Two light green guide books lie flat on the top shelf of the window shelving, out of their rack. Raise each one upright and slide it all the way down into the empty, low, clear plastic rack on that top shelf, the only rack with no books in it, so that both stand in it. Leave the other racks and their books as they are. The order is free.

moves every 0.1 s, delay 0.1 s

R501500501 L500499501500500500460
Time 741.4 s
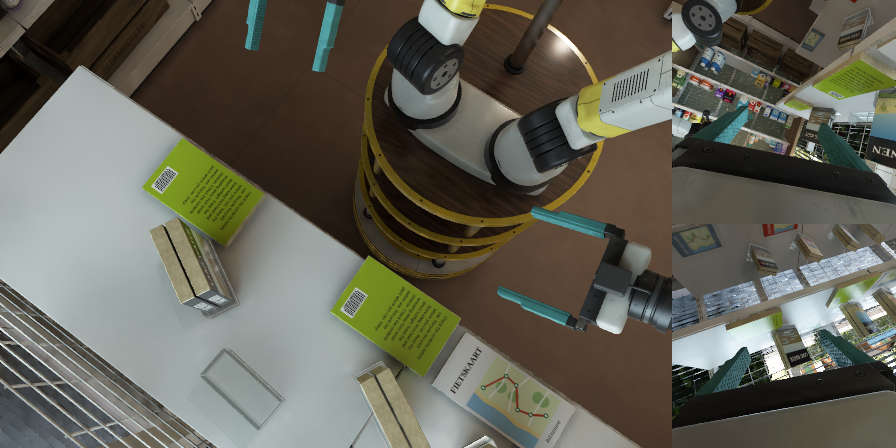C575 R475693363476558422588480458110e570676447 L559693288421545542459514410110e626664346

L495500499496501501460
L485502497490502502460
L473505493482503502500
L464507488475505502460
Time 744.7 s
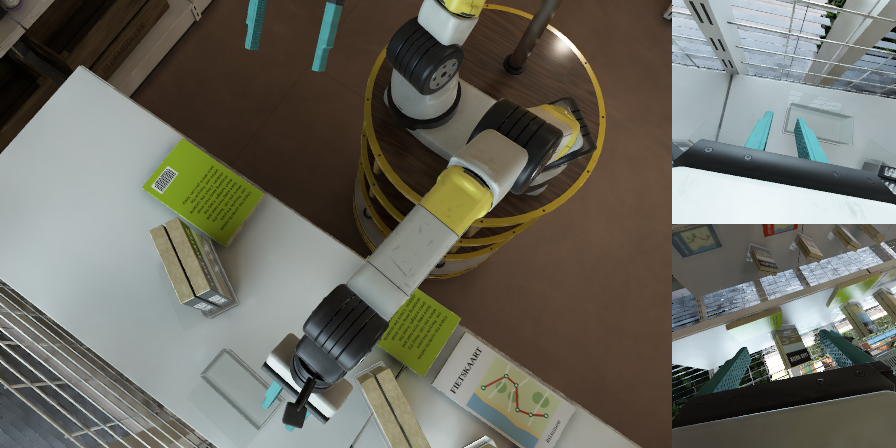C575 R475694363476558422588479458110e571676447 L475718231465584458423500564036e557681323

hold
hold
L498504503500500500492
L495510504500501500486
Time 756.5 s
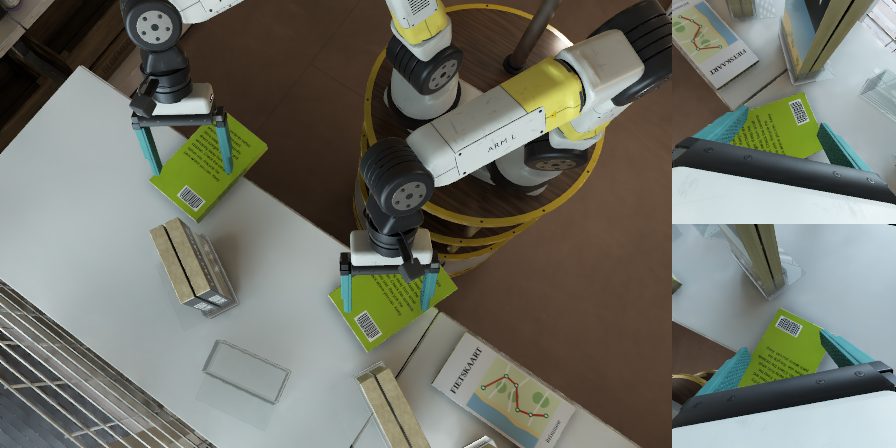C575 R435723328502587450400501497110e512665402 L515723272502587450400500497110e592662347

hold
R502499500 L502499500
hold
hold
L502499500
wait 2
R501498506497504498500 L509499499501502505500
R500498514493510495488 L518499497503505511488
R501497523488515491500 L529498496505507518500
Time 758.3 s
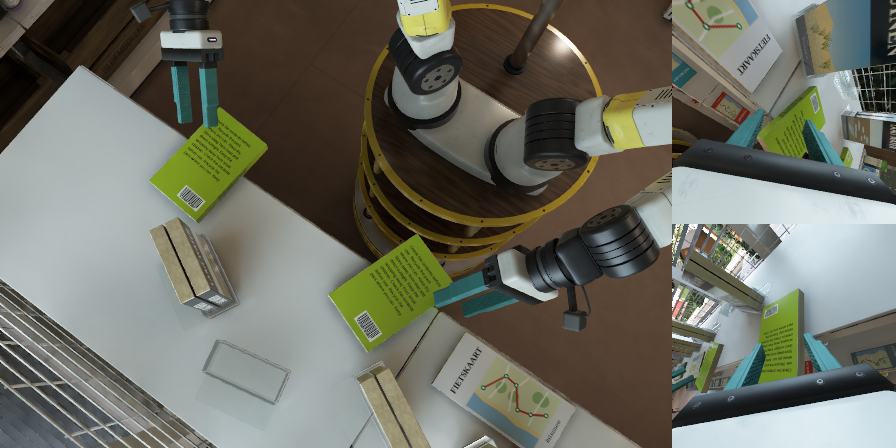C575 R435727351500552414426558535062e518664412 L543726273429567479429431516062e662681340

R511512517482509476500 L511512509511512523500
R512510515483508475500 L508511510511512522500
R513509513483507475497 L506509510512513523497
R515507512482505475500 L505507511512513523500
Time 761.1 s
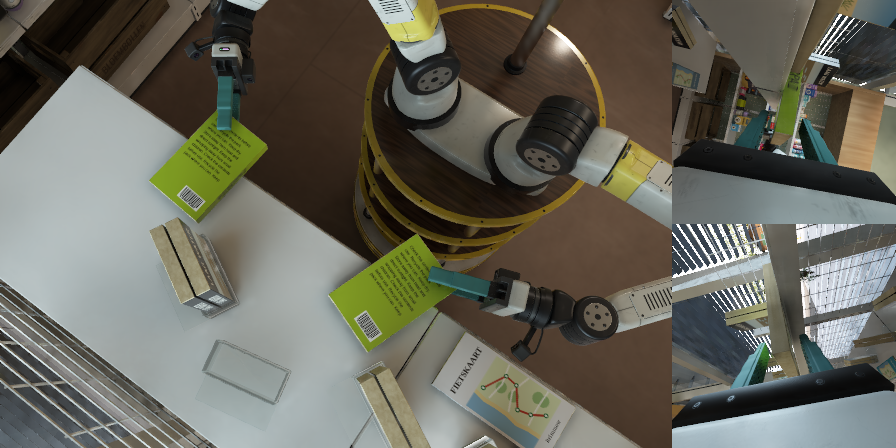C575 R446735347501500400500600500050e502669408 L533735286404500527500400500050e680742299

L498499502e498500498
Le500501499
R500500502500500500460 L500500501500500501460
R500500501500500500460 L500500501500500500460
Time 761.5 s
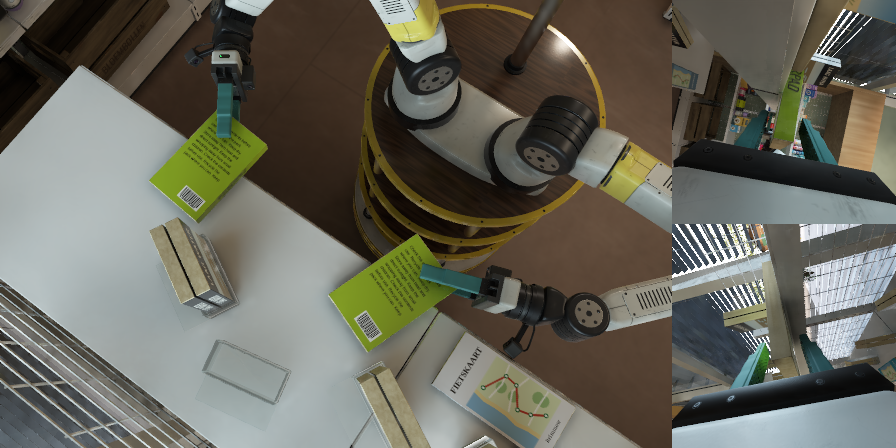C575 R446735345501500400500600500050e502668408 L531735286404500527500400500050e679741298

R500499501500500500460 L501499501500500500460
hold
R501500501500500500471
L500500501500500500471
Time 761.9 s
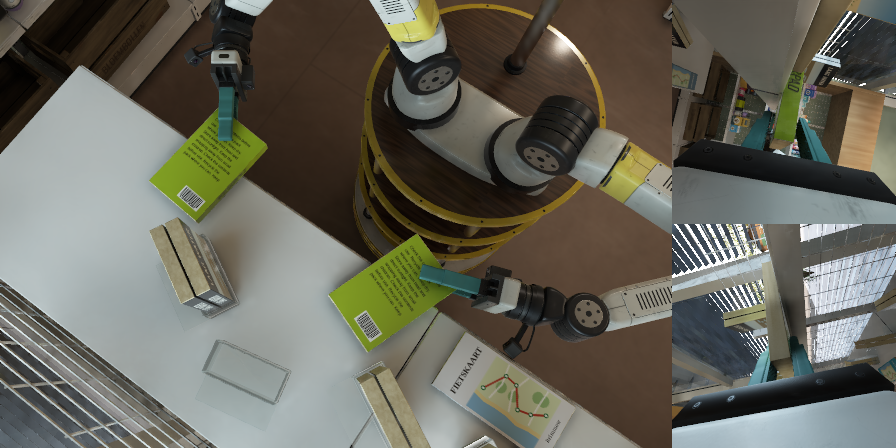C575 R446735345501500400500600500021e502668408 L531735286404500527500400500029e679742297

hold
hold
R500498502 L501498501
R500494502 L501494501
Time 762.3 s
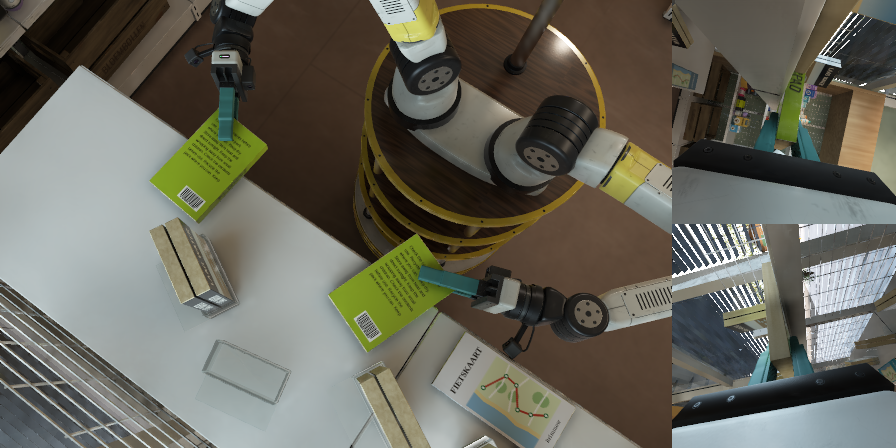C575 R446735345501500400500600500021e502668408 L530735286404500527500400500021e679742297

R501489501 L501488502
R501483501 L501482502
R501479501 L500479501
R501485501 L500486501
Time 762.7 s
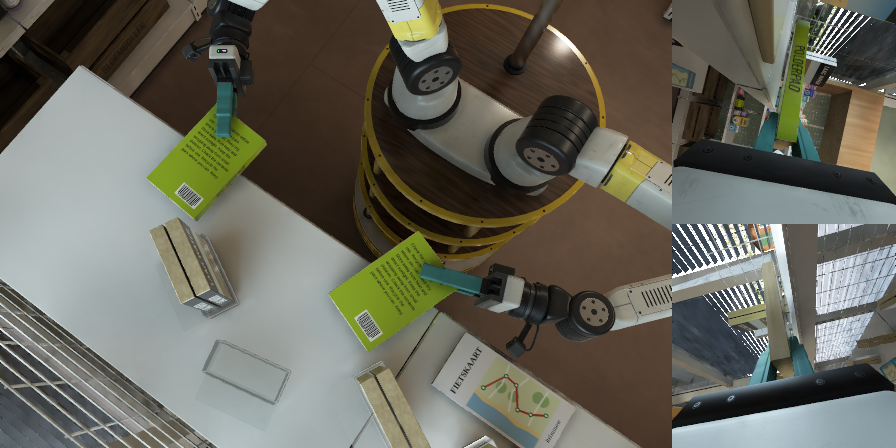C575 R446730345501501400501600501021e506667409 L531729286404501527499400500024e679739298

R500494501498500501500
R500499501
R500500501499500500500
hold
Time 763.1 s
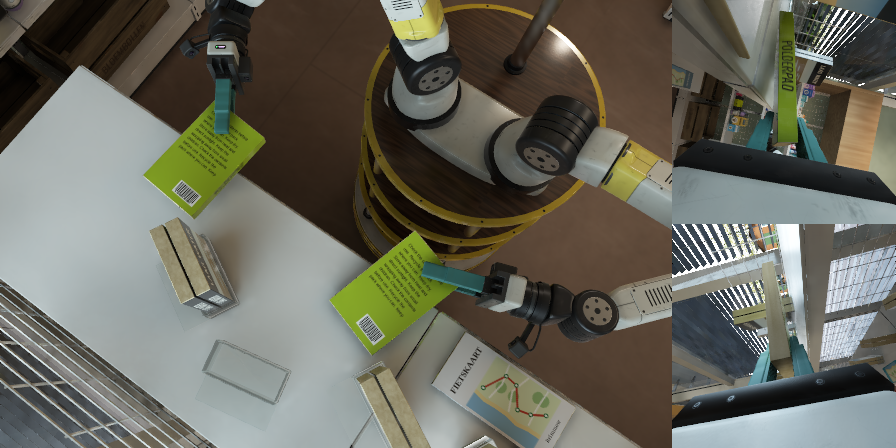C575 R446727345501500400500600500021e508666410 L531727286404500527500400500034e678737298

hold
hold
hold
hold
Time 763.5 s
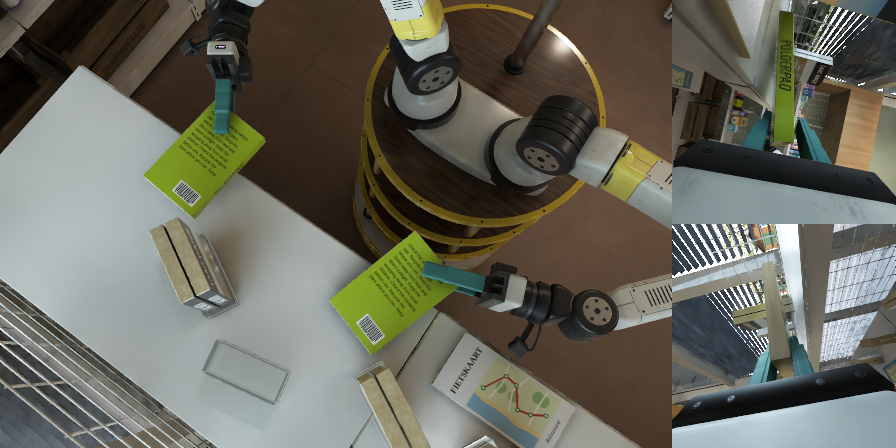C575 R446727345501500400500600500021e508666410 L531727286404500527500400500040e678737298

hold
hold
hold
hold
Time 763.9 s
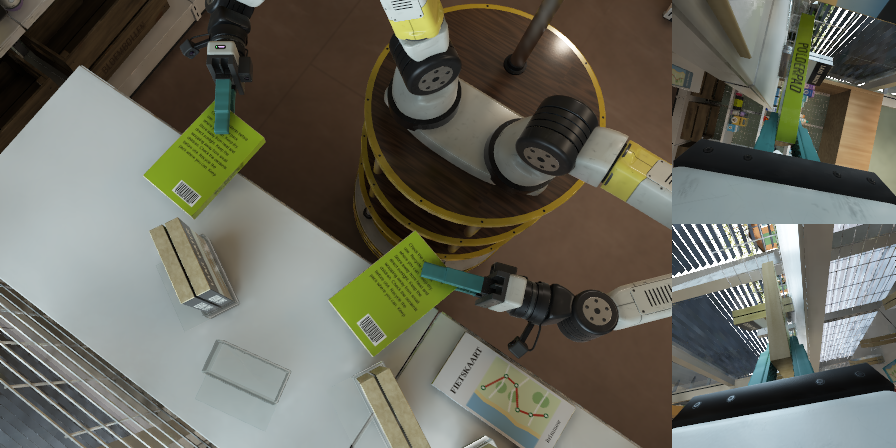C575 R446727345501500400500600500021e508666410 L531727286404500527500400499021e678737298

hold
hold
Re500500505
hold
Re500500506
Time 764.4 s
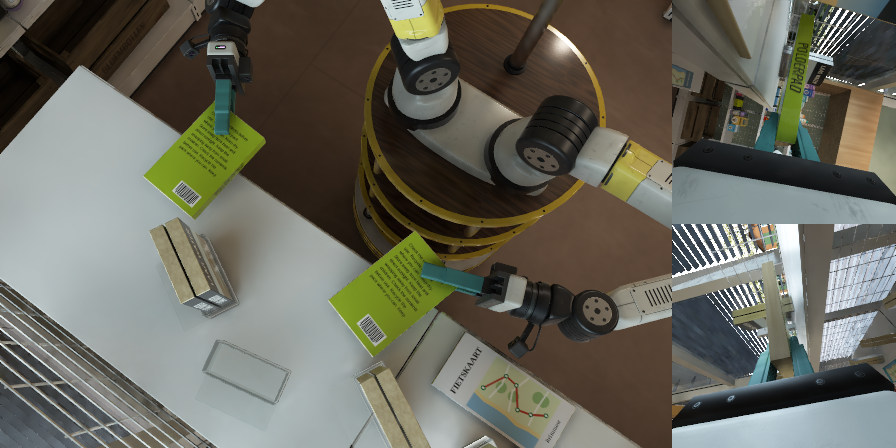C575 R446727345501500400500600500021e508666411 L531727286404500527500400499021e678737299

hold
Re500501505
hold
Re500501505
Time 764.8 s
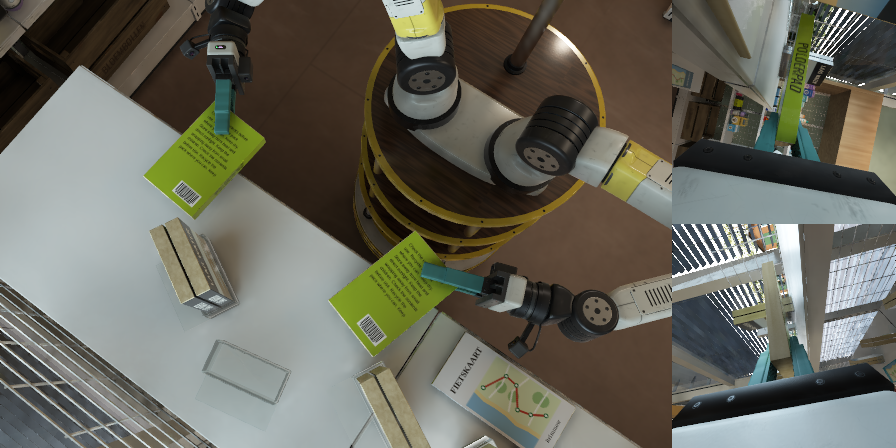C575 R446727345501500400500600500021e508667413 L531727286404500527500400499021e678737299

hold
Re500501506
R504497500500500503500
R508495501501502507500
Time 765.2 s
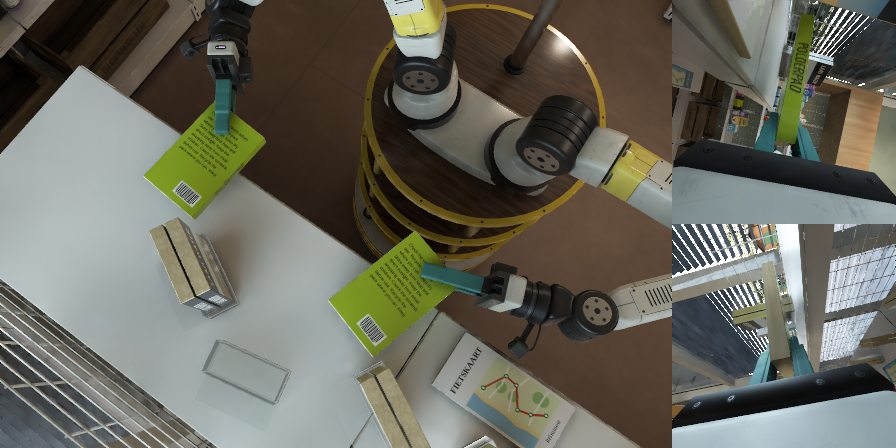C575 R446727345501500400500600500021e508667415 L530727286404500527500400499021e678737298

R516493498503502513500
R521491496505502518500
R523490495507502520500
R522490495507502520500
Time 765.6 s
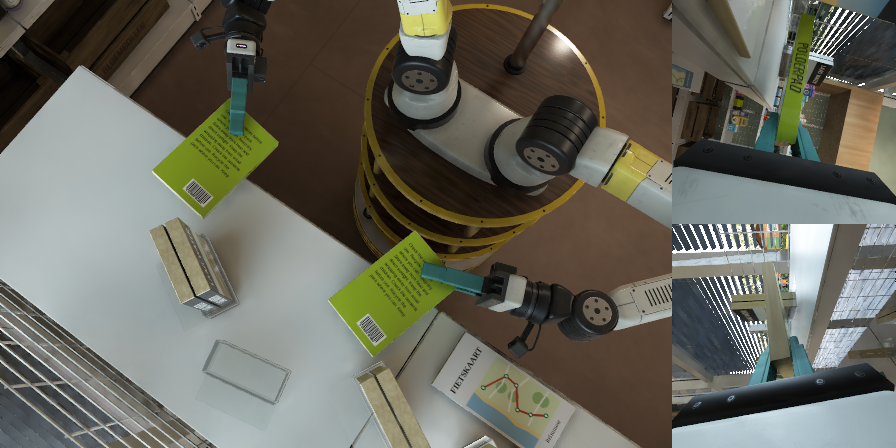C575 R453725344497506400478597507021e519663413 L530727286404500527500400499021e678737298

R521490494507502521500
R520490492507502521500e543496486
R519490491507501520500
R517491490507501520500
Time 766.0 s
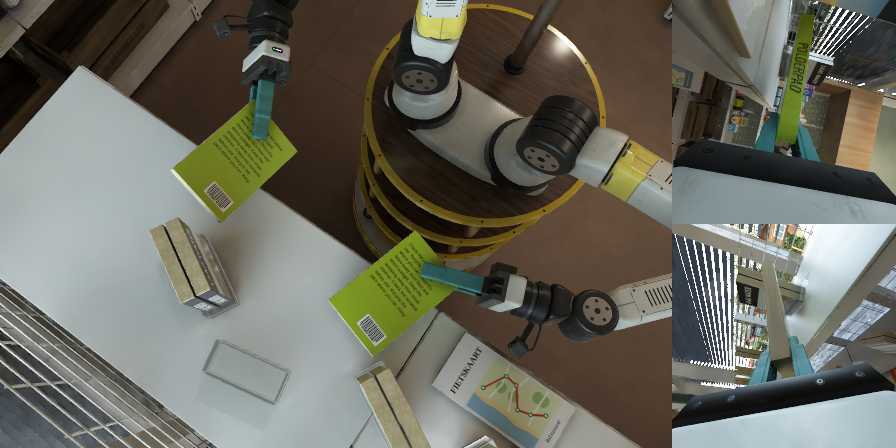C575 R462721340490515402449584518021e539661408 L531727286404500527500400499021e678737298

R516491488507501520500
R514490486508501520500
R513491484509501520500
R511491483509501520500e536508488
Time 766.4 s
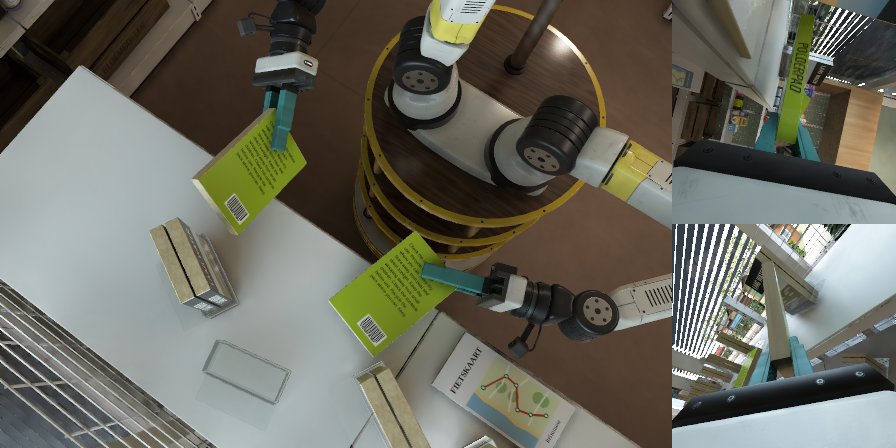C575 R469717334483523404427562528021e557662404 L531727286404500527500400499021e678737298

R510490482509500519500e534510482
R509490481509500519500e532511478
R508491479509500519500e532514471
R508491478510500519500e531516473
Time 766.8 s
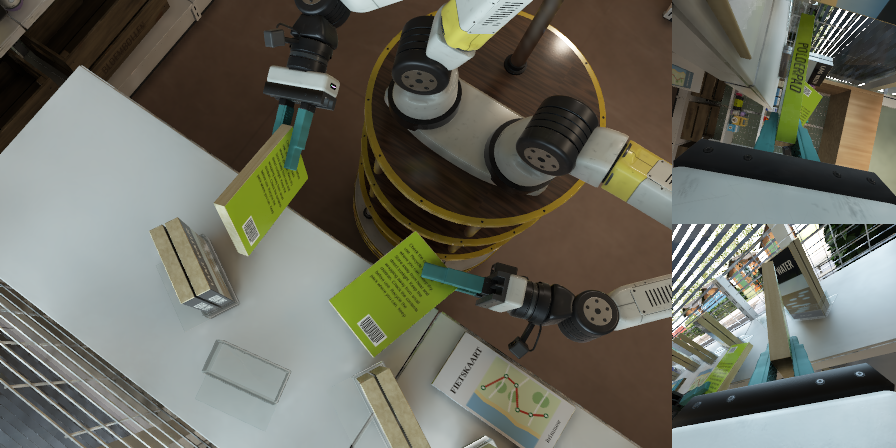C575 R474713325474530408412533535021e573666397 L531727286404500527500400499021e678737298

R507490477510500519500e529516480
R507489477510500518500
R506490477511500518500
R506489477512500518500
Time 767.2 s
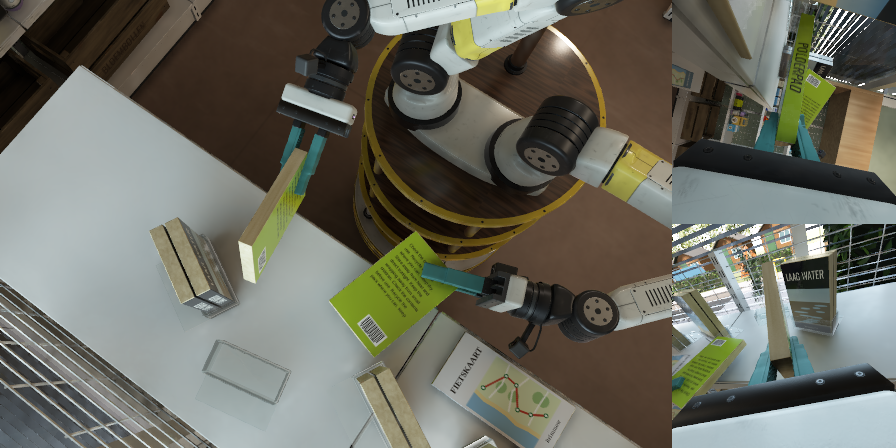C575 R477709314465536414407500538021e586673387 L531727286404500527500400499021e678737298

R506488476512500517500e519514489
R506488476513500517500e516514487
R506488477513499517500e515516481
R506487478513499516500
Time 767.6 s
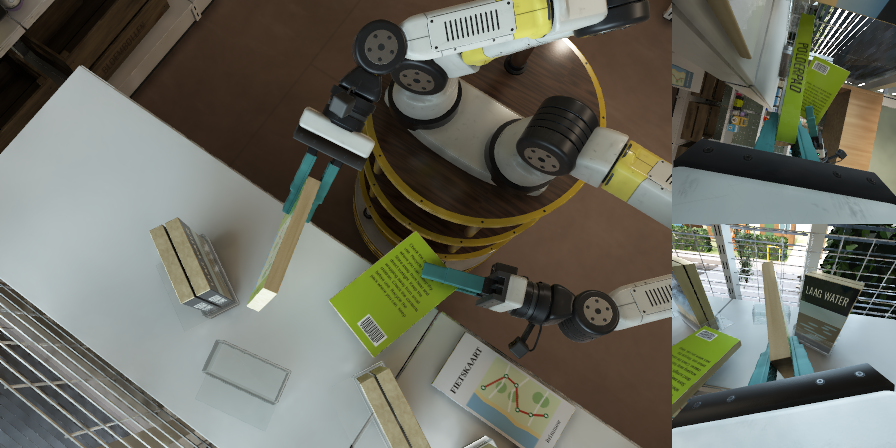C575 R480705302454542422412468535021e595680382 L531727286404500527500400499021e678737298

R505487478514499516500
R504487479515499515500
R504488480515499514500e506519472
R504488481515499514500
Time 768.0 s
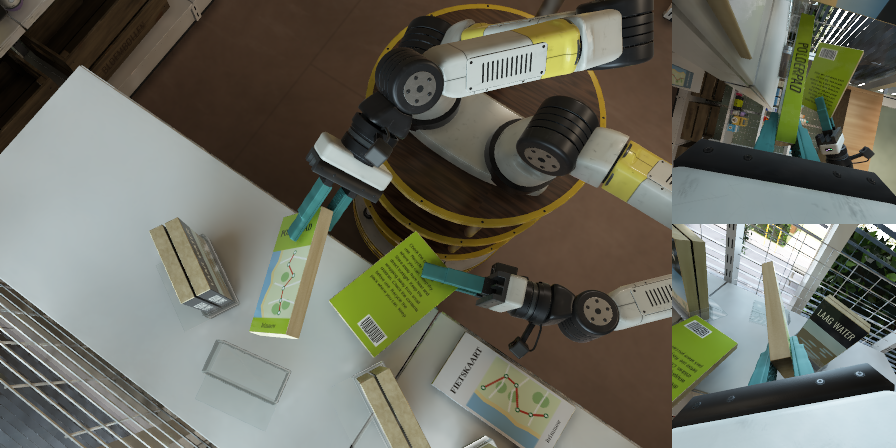C575 R483700292445547431422441522021e600687372 L531727286404500527500400499021e678736298

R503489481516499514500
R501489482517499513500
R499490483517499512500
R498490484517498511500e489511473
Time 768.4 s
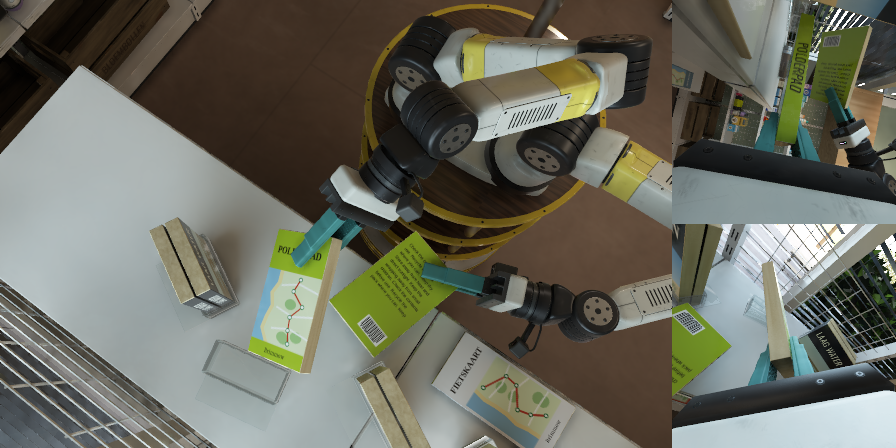C575 R484696283435551444436423503021e600694360 L531727286404500527500400499021e678736298

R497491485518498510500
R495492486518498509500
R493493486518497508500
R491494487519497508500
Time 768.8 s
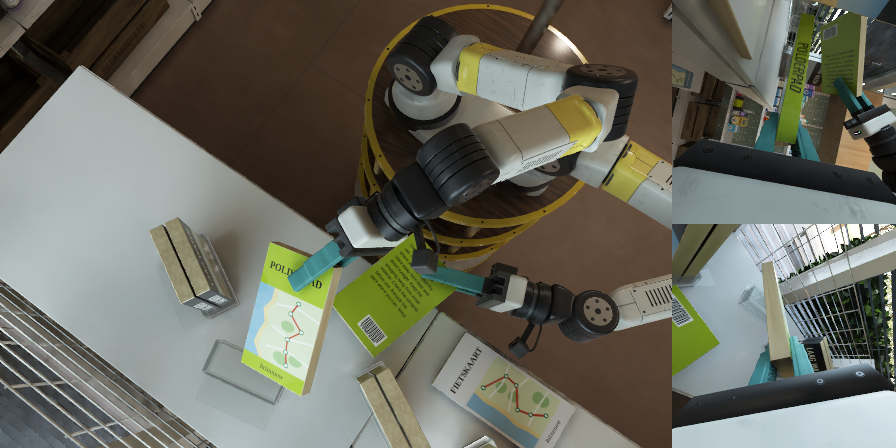C575 R483693275429556457449417478021e595698349 L531727286404500527500400499021e678736299

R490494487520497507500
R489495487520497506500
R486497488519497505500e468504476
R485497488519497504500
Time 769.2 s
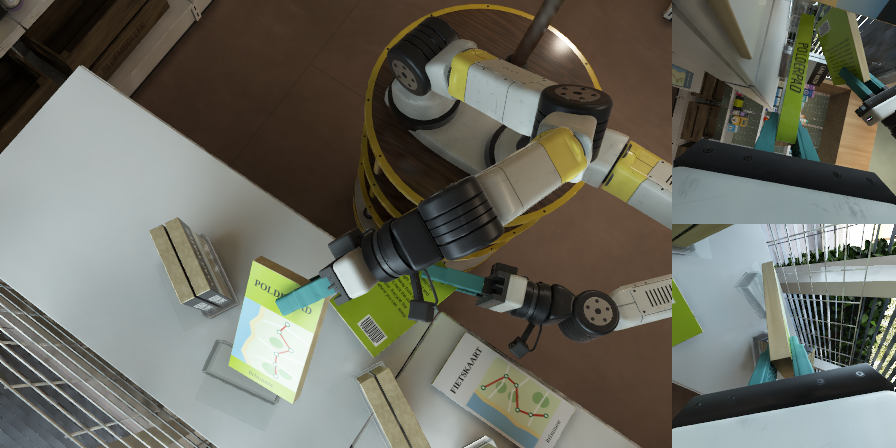C575 R479691268424559473459424450021e585698340 L531727286404500527500400499021e678736299

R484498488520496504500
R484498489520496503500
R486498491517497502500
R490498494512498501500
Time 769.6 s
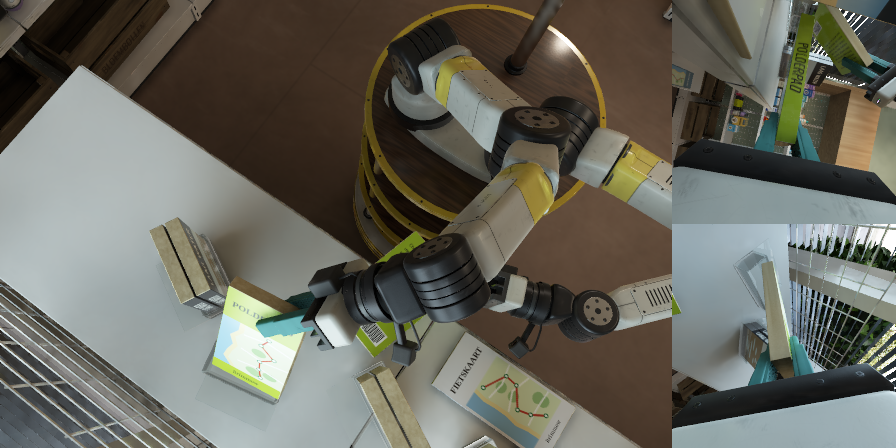C575 R472691262422561488465442427021e568699330 L531727286404500527500400499021e678736299

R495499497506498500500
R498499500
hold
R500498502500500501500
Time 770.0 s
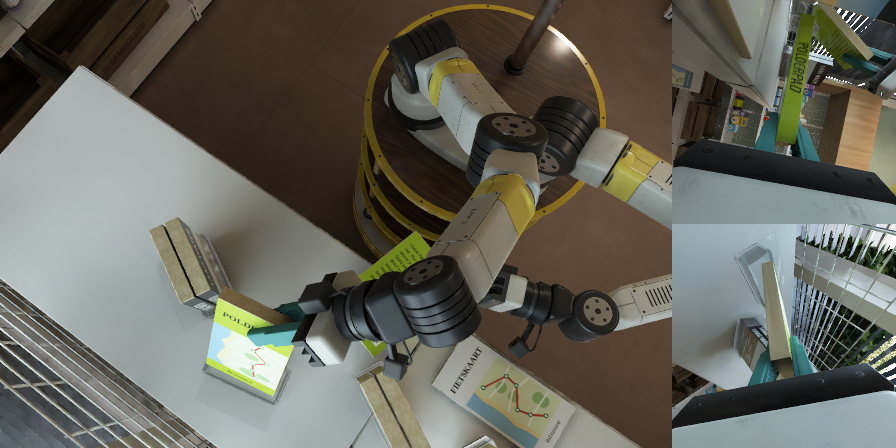C575 R470691260422562492467448421021e560699328 L531727286404500527500400499021e678736299

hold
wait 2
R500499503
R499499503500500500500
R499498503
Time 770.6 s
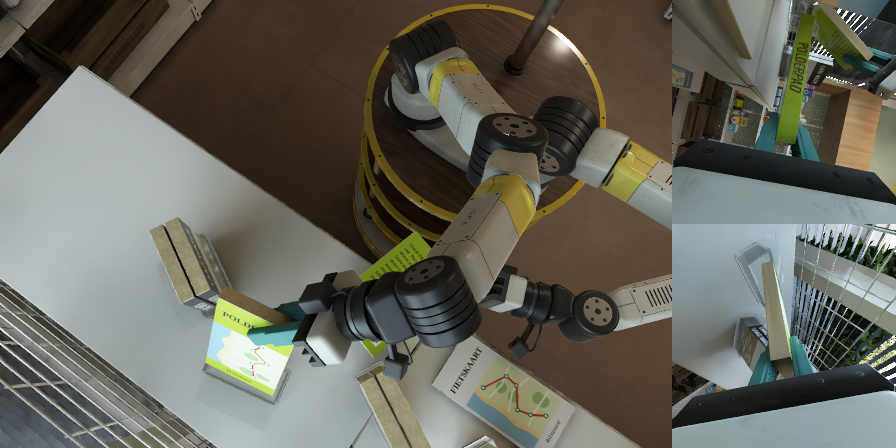C575 R470691261422562492467448421021e560700328 L531727286404500527500400499021e678737299

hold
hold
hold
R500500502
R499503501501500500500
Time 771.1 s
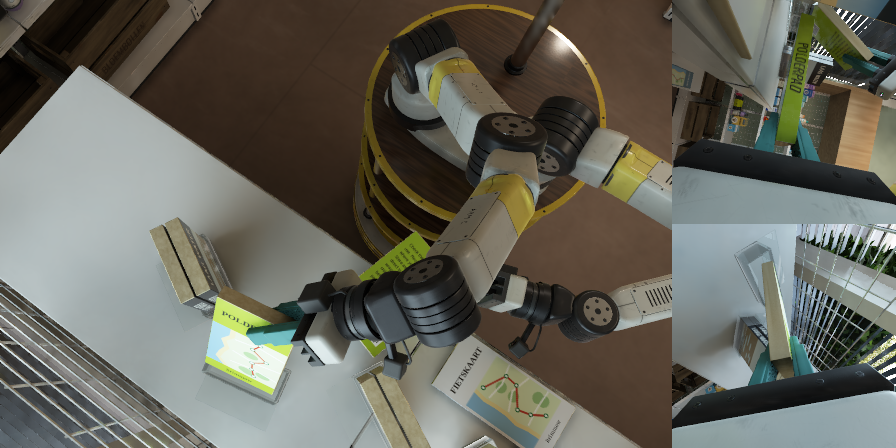C575 R470691261422562492467448421021e560699328 L531727286404500527500400499021e678736299

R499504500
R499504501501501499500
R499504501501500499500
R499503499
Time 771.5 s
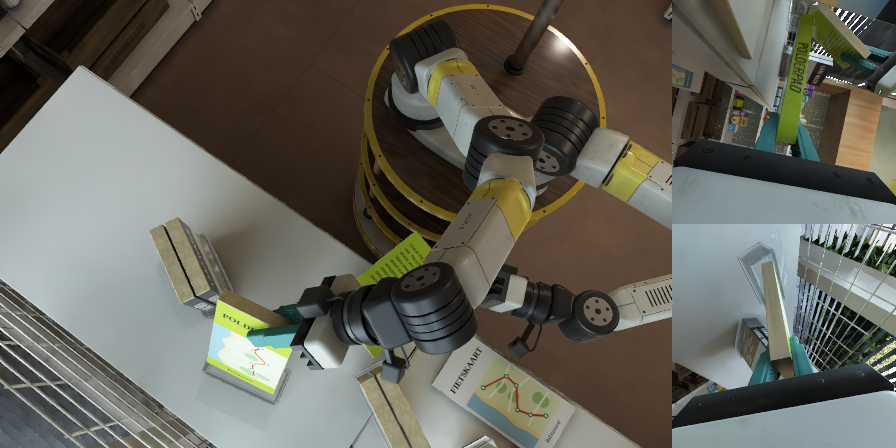C575 R469693260422563494466451420021e559700327 L531727286404500527500400499021e678736299

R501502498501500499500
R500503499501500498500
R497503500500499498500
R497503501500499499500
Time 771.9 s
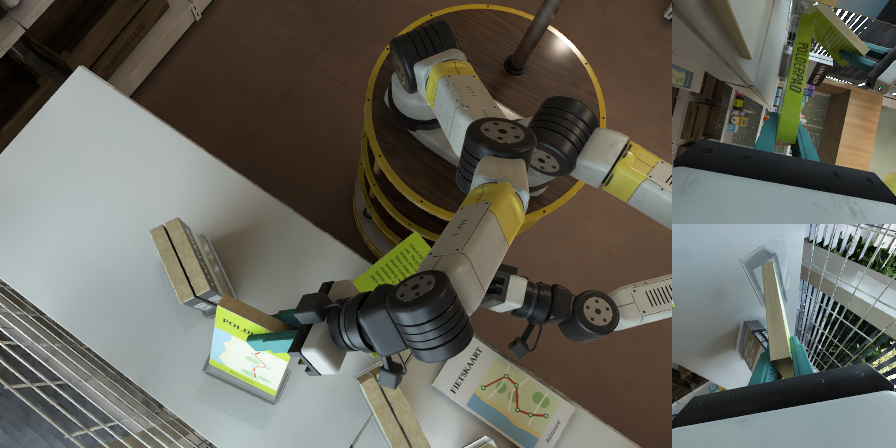C575 R469695259424565495465453419021e556700326 L531727286404500527500400499021e678736299

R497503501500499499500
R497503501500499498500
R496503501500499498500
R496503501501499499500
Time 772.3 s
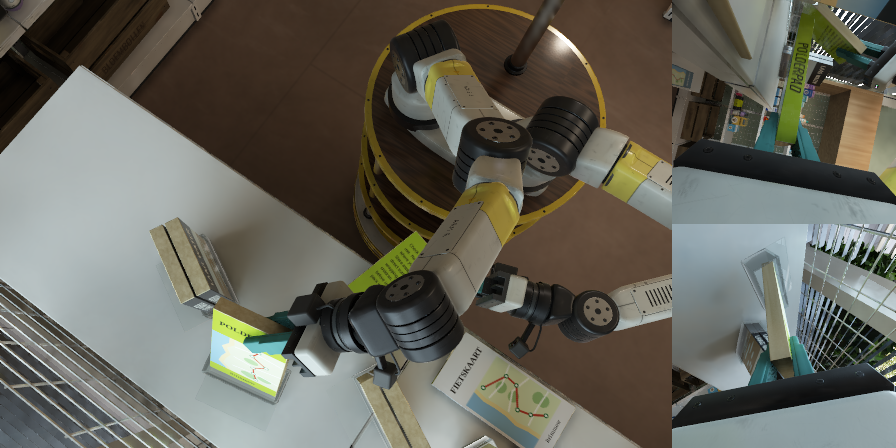C575 R468696258426567494465454418021e554700326 L531727286404500527500400499021e678736299

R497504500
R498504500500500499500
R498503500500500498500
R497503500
